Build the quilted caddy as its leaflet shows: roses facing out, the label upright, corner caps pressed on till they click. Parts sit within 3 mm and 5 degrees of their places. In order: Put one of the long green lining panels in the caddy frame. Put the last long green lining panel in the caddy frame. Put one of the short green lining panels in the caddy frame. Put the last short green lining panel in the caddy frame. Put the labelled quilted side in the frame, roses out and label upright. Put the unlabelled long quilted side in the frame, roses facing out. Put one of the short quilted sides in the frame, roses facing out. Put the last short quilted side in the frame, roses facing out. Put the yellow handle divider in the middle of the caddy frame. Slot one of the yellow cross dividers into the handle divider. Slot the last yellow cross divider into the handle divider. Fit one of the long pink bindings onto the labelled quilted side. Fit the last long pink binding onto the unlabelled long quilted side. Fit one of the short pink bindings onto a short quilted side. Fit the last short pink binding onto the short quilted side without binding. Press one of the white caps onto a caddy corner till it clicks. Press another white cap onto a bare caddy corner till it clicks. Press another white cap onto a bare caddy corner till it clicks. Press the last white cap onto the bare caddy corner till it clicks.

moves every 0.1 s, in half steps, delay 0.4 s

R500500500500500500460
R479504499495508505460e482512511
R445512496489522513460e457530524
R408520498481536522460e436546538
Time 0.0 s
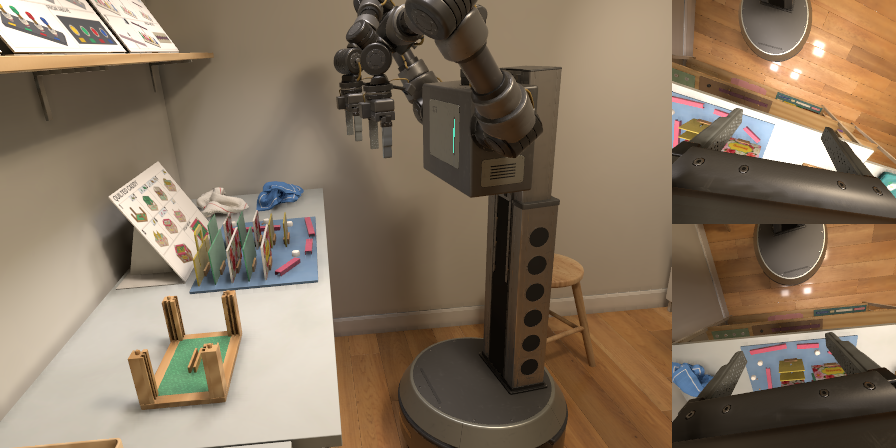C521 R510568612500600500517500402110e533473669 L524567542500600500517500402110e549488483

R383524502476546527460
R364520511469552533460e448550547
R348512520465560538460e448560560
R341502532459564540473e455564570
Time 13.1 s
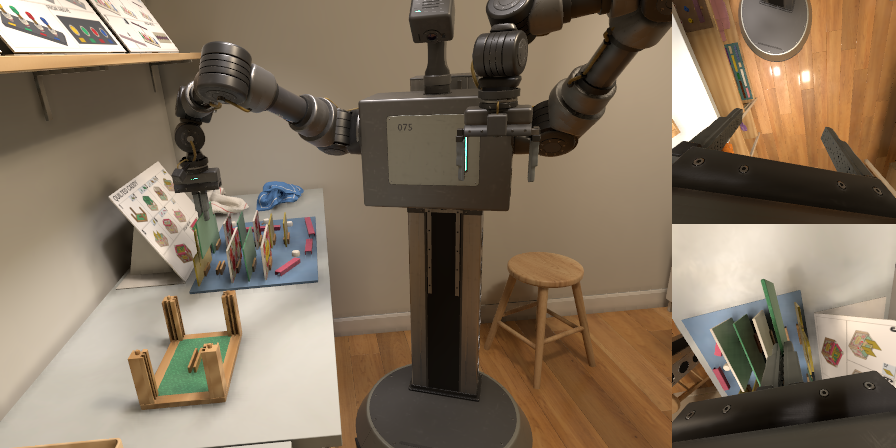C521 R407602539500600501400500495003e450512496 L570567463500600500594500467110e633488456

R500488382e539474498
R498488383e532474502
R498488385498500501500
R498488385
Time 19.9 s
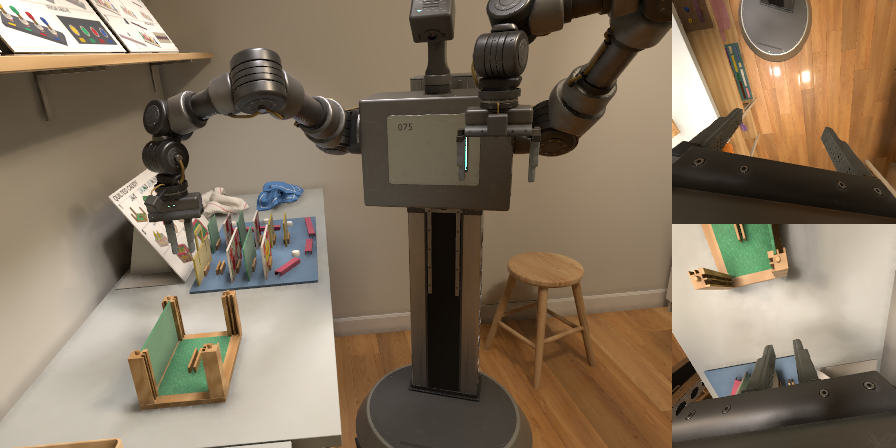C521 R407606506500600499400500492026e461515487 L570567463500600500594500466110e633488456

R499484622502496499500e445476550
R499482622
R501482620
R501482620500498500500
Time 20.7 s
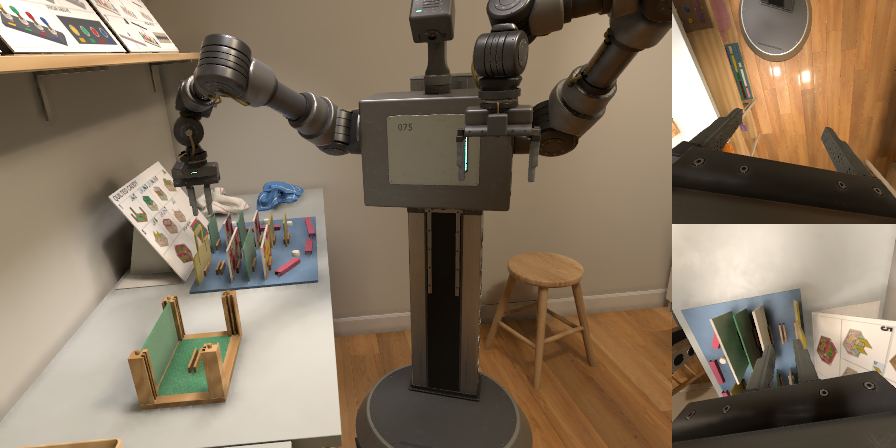C521 R407599552500600499401500488026e441508506 L570567464500600500594500467110e633488456

R501500595
R501514572500500500500
R501522543
R501520518
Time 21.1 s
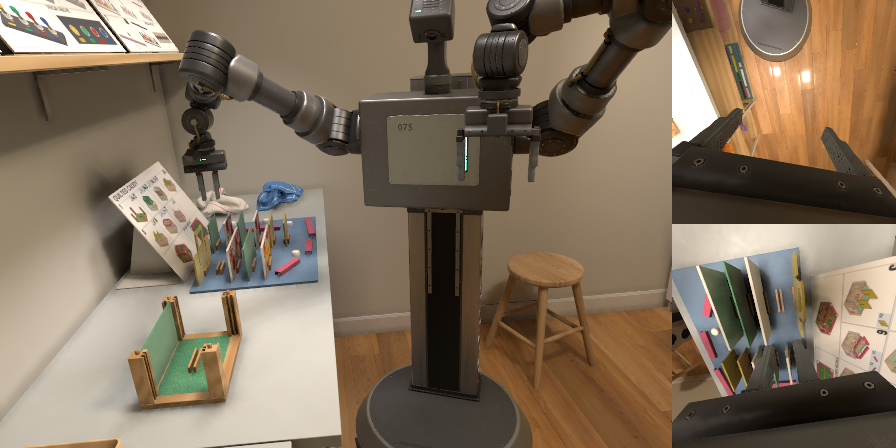C521 R407596575500600500401500487026e430505522 L570567464500600500594500466110e633488456

hold
R500502500
hold
hold
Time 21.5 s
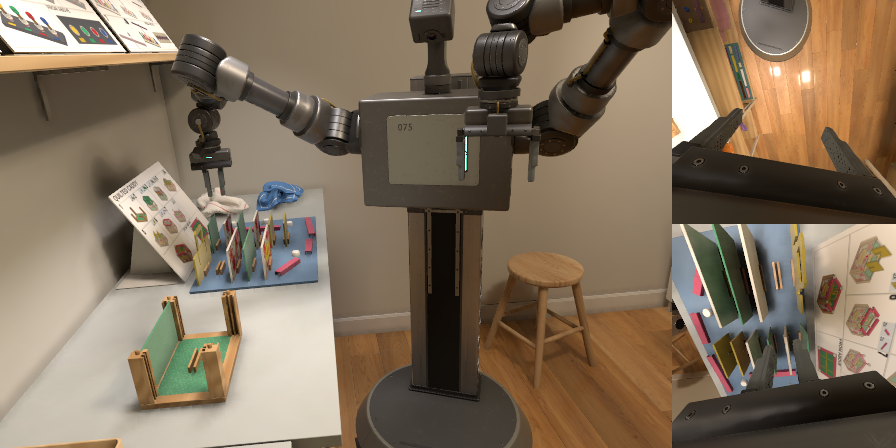C521 R407600585500600499401500487026e424507531 L570567464500600500594500467110e633488456

hold
B500500506
B500500516
B500500528
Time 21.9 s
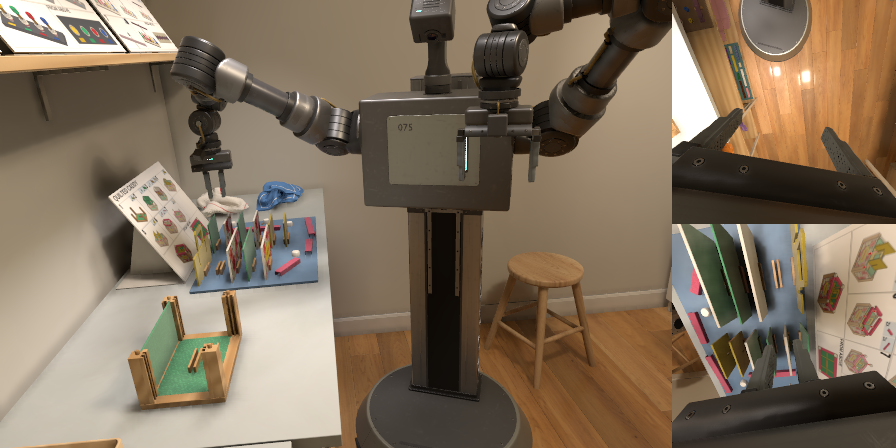C521 R407600585500600500401500487026e424507531 L570567464500600500594500467110e633488456

R501498498 L504500499 B500500539
B500500550
R501500496 B500500560
B500500567
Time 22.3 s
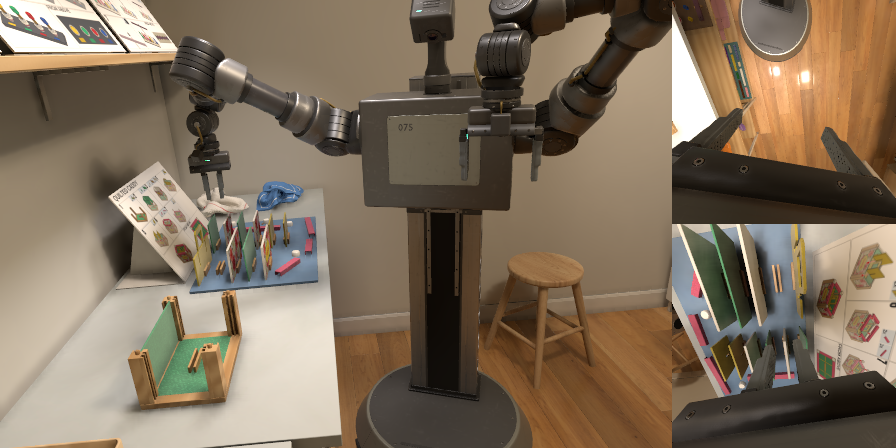C521 R406600579500600500401500483026e425507525 L574567464500600500595500470110e637488459

R501500498 B500500574
B500500578
R502498499500498500500 L502500501 B500500582
B500500585
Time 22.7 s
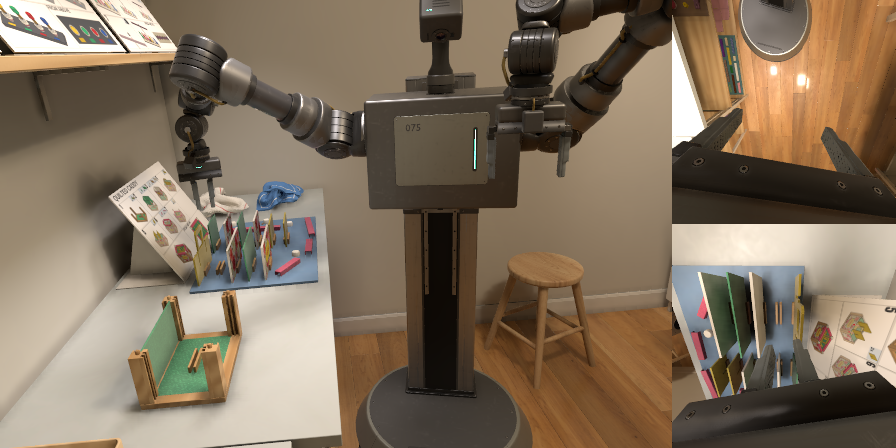C521 R405600553500600500406500467026e433507503 L589567467500600500599500486110e653488472

B500500585
B500500581
B500500578
B500500573
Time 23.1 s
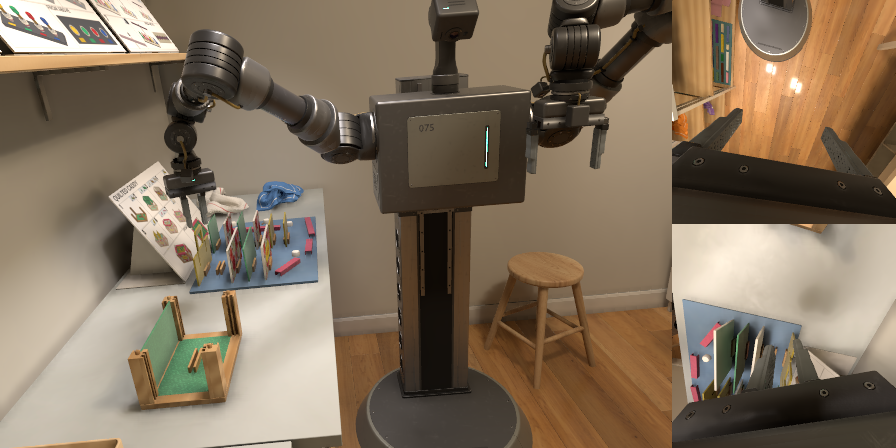C521 R411600516500600500416500446026e449507474 L610567475500600500600500509110e671488495

B500500566
B500500558
R499500502 B500500548
B500500537
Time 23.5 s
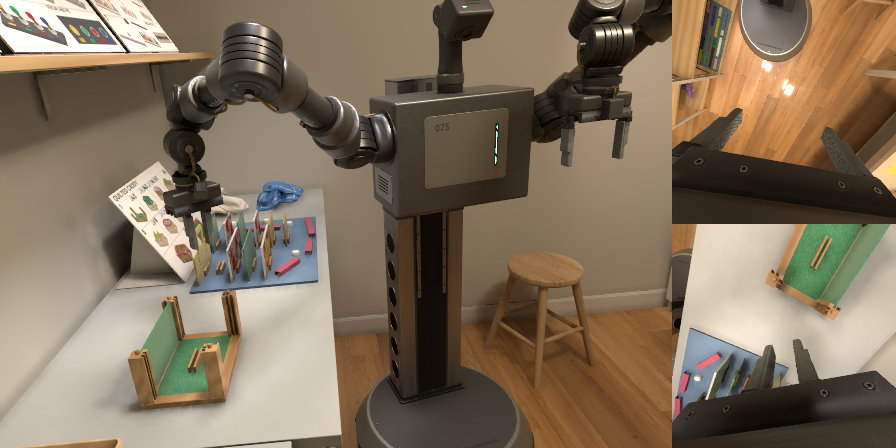C521 R424600483500600500430500428026e471507450 L628567487500600500595500531110e683488520

L498500499 B500500527
R498502501500502500500 B500500515
R497500503 L498500499 B504500505
B514500500
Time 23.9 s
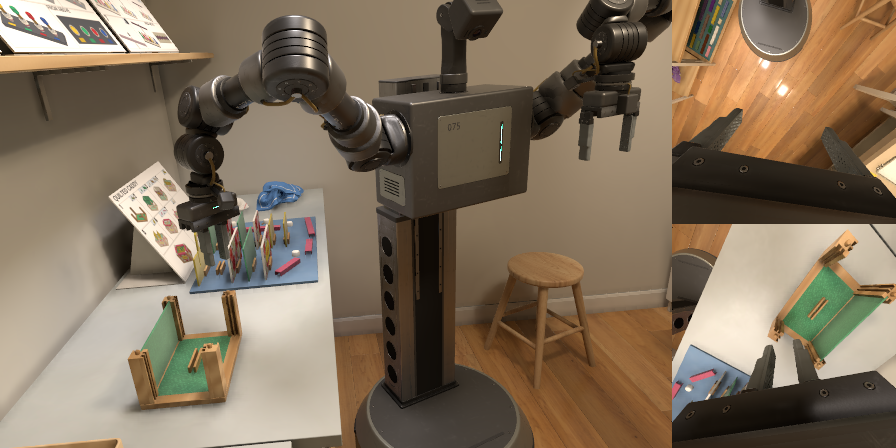C521 R436600466500600500440500420026e485507440 L637567496500600500590500543110e686488534

B530500499
B544500499
B555500499
B561500499
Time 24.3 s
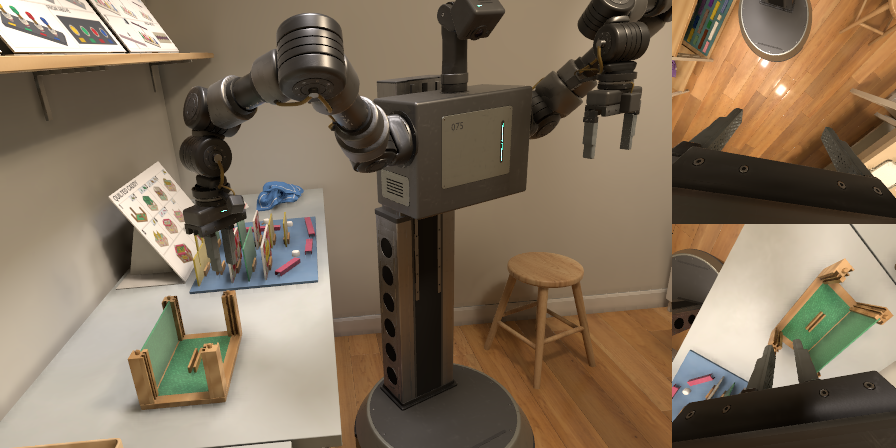C521 R440600460500600500443500418026e492507434 L640567498500600500588500547110e688488538

B561500500
B554500500
R497500505 B545500500
B531500500
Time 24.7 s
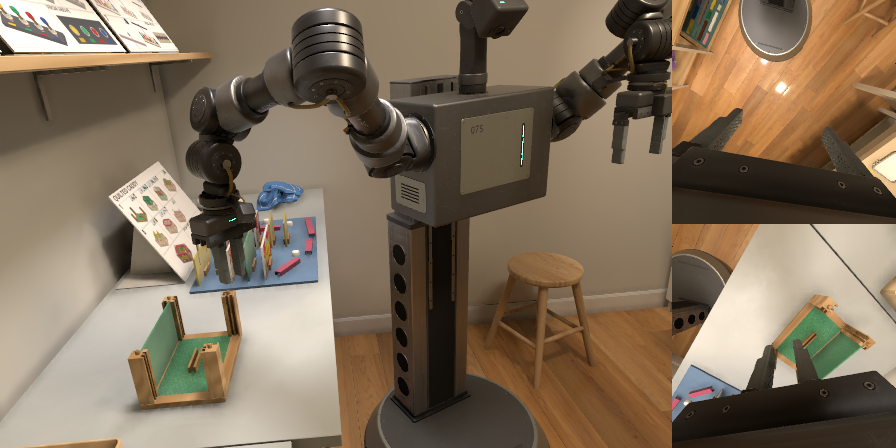C521 R450600441500600500443500418026e501507416 L650567478500600500589500547110e698488520

B515500500
B504500495
B499500487
B499500475
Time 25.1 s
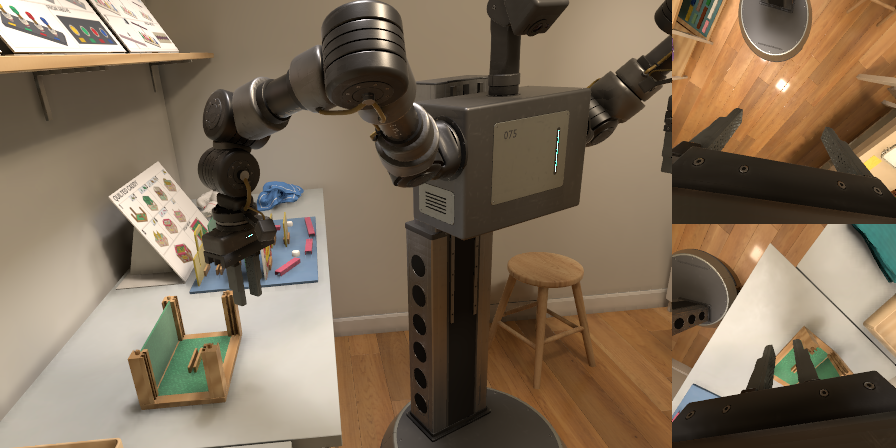C521 R459600424500600500443500418026e510508399 L659567461500600500589500547110e707488503

L499500496 B500500465
R499502498 B500500454
B500500445
B500500436
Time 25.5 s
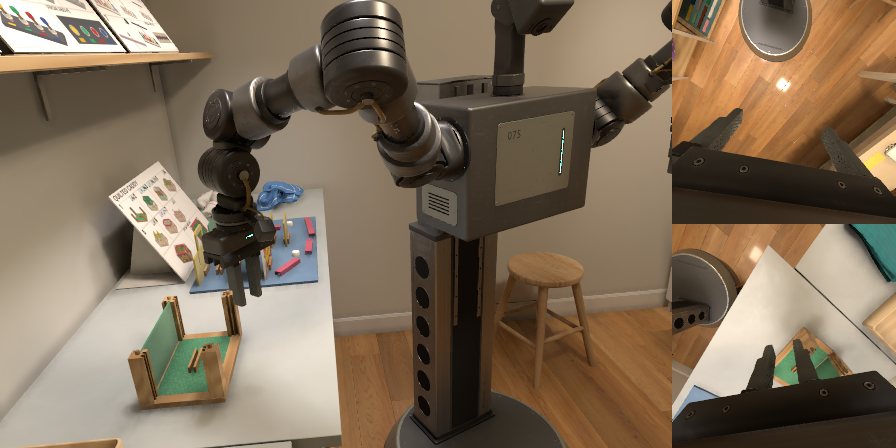C521 R455600429500600500440500420026e506508401 L657567459500600500590500544110e706488498

B500500429
R499500502 L498500501 B500500424
B500500420
B500500416
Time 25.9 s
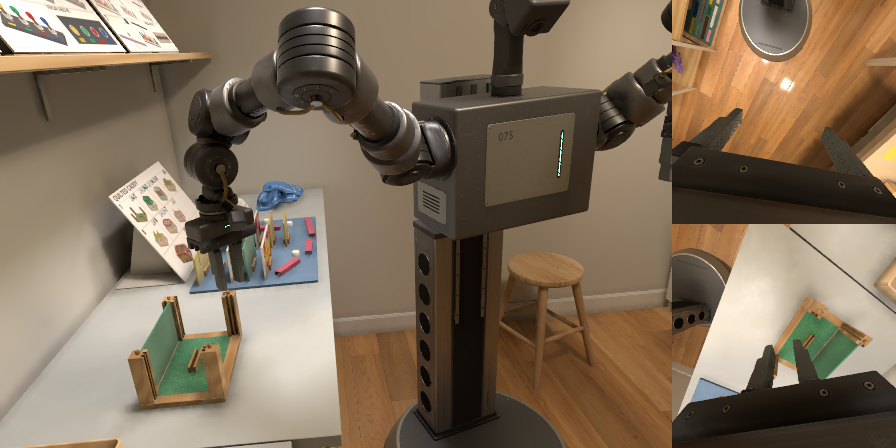C521 R443600449500600500429500430026e489508414 L646567448500600500596500529110e701488480

B500500415
L499498502 B500500415
R501498502 B500500417
B500500420
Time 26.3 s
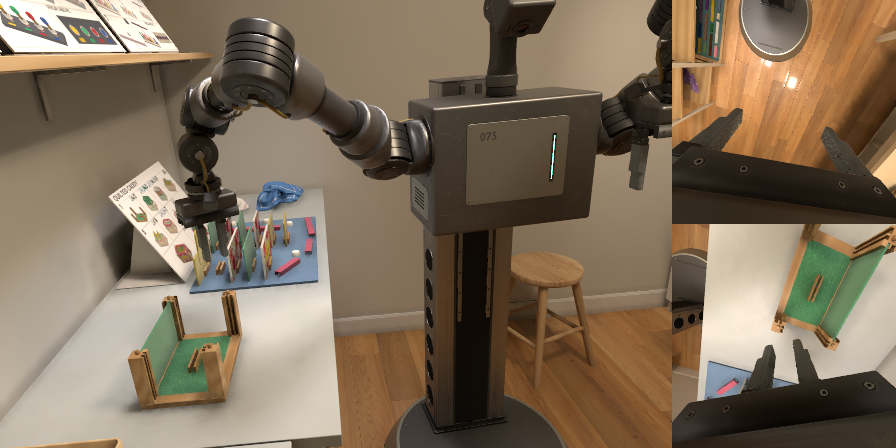C521 R430600482500600500415500448026e467508439 L628567436500600500600500507110e689488455

B500500424
B500500430
B500500437
B500500445
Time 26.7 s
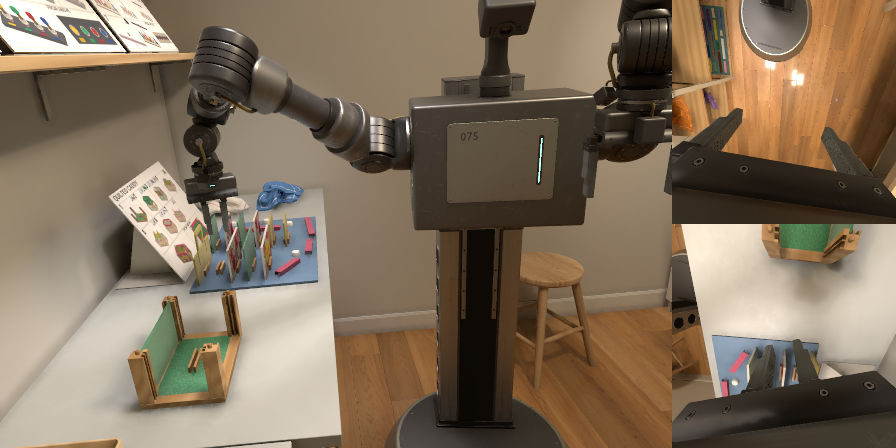C521 R424600520500600500405500469026e450507469 L606567428500600500599500484110e670488432

R501500498 L502500499 B500500455
B500500465
L504500499 B500500475
R501498498 B500500486
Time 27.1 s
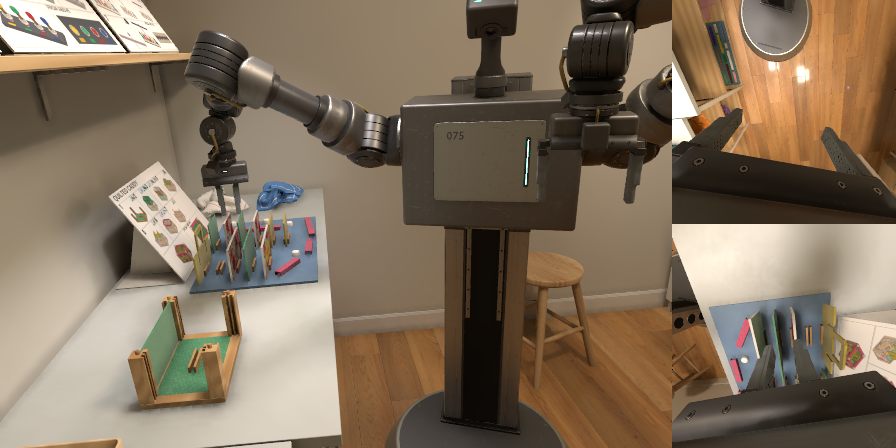C521 R427600550500600500401500487026e443507494 L588567426500600500594500466110e652488418

R499498496 L504500499
hold
L502500499
hold
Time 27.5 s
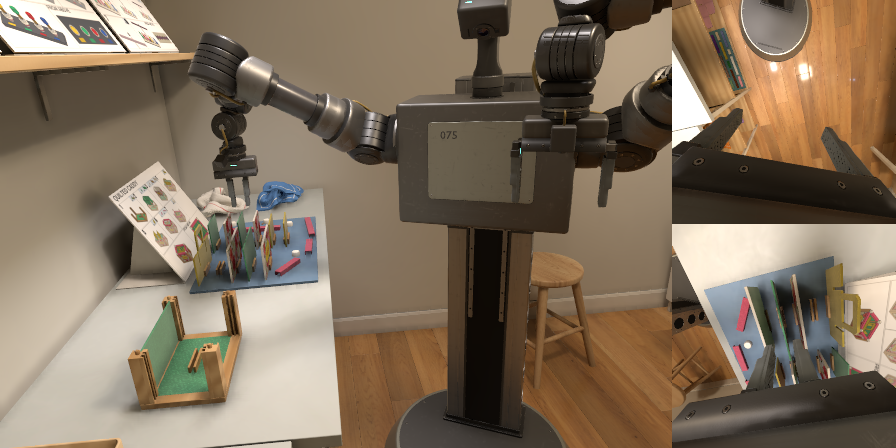C521 R429600561500600500400500495026e441507504 L582567426500600500591500459110e644488414

hold
hold
hold
R502500499
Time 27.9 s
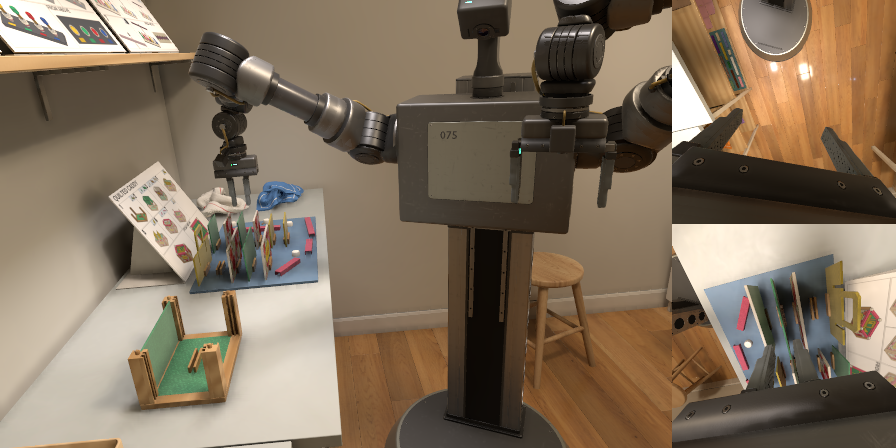C521 R429600561500600500400500495026e441507505 L582567426500600500591500459110e644488413

hold
hold
hold
R500496500 L500496500
R500484500e500486500 L500486500e500486500
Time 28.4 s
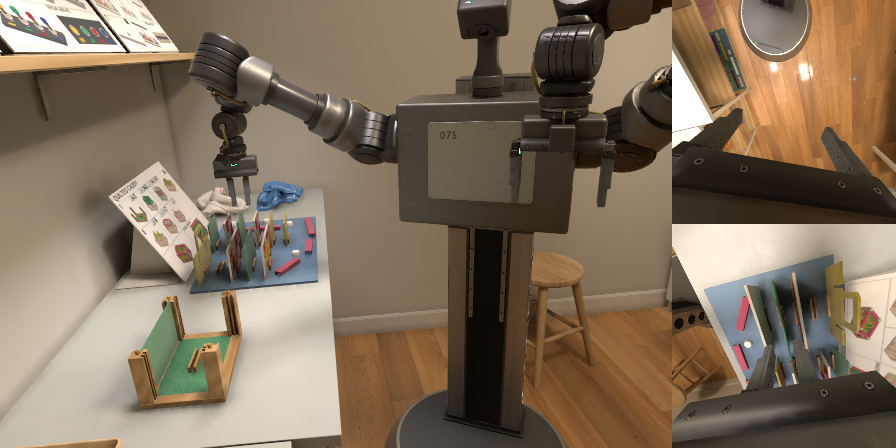C521 R429600561500600500400500495026e441508504 L582567426500600500591500459110e644488413

R500468500e500468500 L500468500e500468500
R500452500e500454500 L500452500e500454500
R500442500e504446499 L502442501e503448503
R500442500e504446499 L500444500e503448503
R500448500e502448499 L500448500e501450502
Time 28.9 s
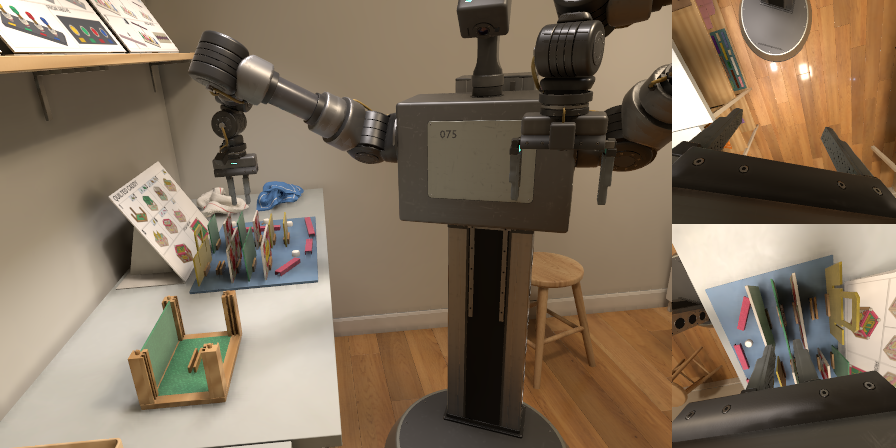C521 R429597561500600500400500495026e442505504 L581564426500600500591500459110e644486413

R502454499e500454500 L500454500e500452500
R500456500e500454500 L500454500e500454500
R500456500e500456500 L500456500e500456500
R500456500e500456500 L500456500e499456498
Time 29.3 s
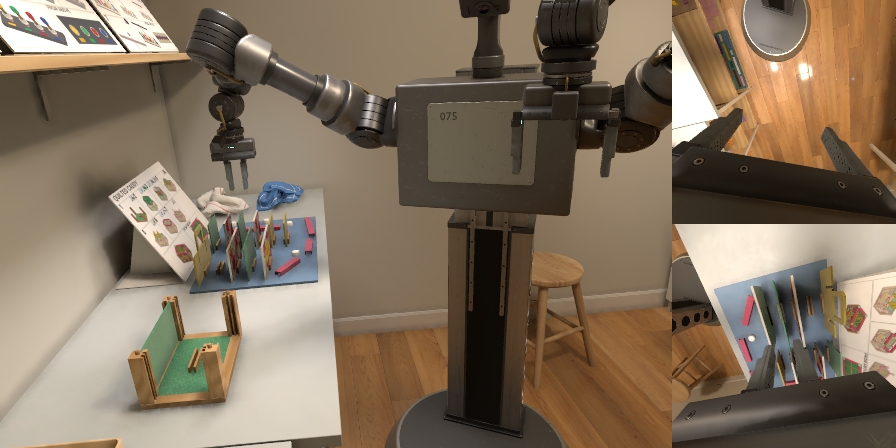C521 R429586561500600500400500495026e442494504 L582553426500600500591500459110e644476414

R502464499e496462501 L502466501e498458494
R500480500e494474502 L502480499e498472494
R500494500 L500494500
hold
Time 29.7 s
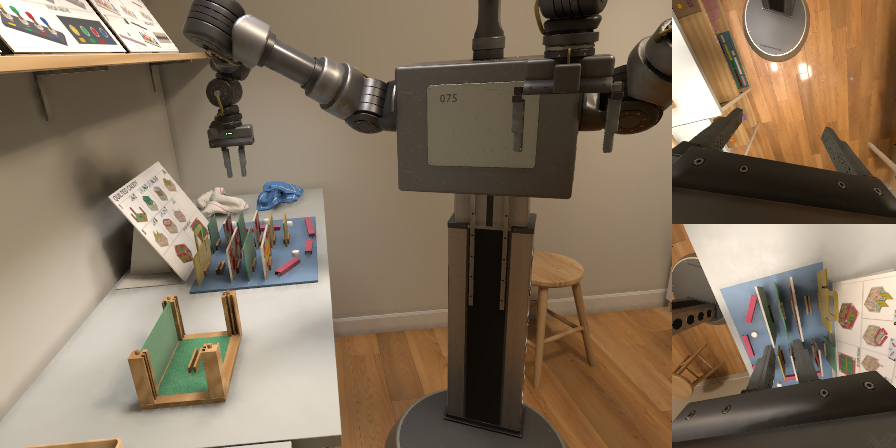C521 R429578561500600500400500495026e442488504 L581545426500600500591500459110e644469414

hold
hold
R500512500
R499532498
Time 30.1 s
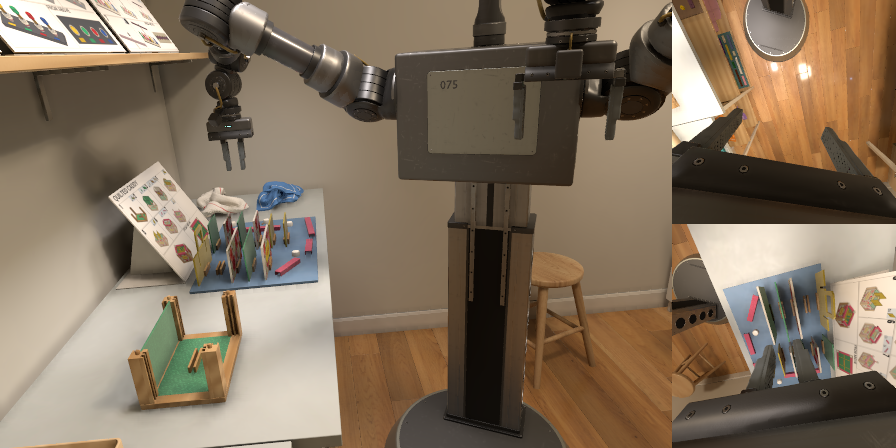C521 R429575561500600500400500495026e441482505 L581542426500600500591500459110e644463413

R499560498
R497582497
R497594497
R499594498
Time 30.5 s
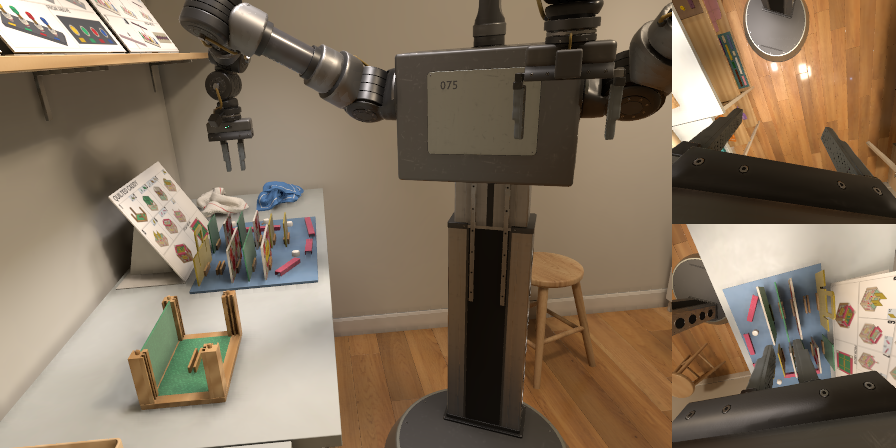C521 R429576561500600500400500495026e441483505 L582542426500600500591500459110e644463413

R499578498
R501562498
R501540496 L502500499
R501524496
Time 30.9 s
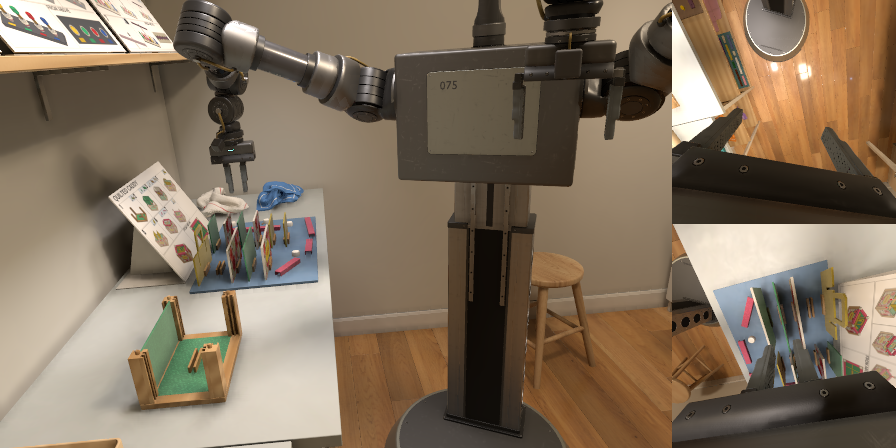C521 R429595560500600500400500495026e434495507 L581542426500600500591500459110e644463413

R500510494
R502504493
R503498495
hold
